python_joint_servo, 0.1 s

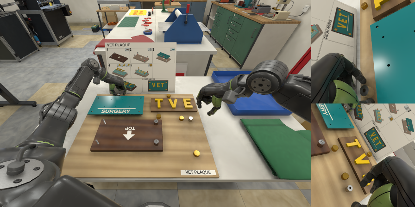R joints 87 31 -77 101 81 -65 12, 485 -5 168, 1 0 -100, 52 85 0, 17, tips 15 24 124, 16 70 126, 6 43 74, -10 40 66, -21 39 60. L joints 50 48 -18 51 77 -84 -64, 551 471 29, -1 0 -100, -69 73 1, 17, tips 15 -25 125, 15 -69 125, 6 -44 74, -10 -40 66, -21 -39 60. Torso joints 408. Base. Camera 99 35 530, 65 29 -70, 40 -92 0
right.servo_j([1.510, 0.542, -1.337, 1.769, 1.422, -1.143, 0.209])
right.gripper.move(0.017)
right.move_thumb(0.015, 0.024, 0.124)
right.move_index(0.016, 0.070, 0.126)
right.move_middle(0.006, 0.043, 0.074)
right.move_ring(-0.010, 0.040, 0.066)
right.move_little(-0.021, 0.039, 0.060)
left.servo_j([0.865, 0.835, -0.308, 0.888, 1.351, -1.466, -1.114])
left.gripper.move(0.017)
left.move_thumb(0.015, -0.025, 0.125)
left.move_index(0.015, -0.069, 0.125)
left.move_middle(0.006, -0.044, 0.074)
left.move_ring(-0.010, -0.040, 0.066)
left.move_little(-0.021, -0.039, 0.060)
torso.move(0.408)
base.move(0.000, 0.000, 0.000)

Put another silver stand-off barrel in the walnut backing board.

right.gripper.move(0.018)
right.move_thumb(0.015, 0.025, 0.124)
right.move_index(0.015, 0.070, 0.126)
right.move_middle(0.006, 0.044, 0.074)
left.servo_j([0.864, 0.837, -0.308, 0.890, 1.350, -1.466, -1.113])
left.gripper.move(0.015)
left.move_thumb(0.015, -0.028, 0.125)
left.move_index(0.015, -0.067, 0.125)
left.move_middle(0.006, -0.044, 0.075)
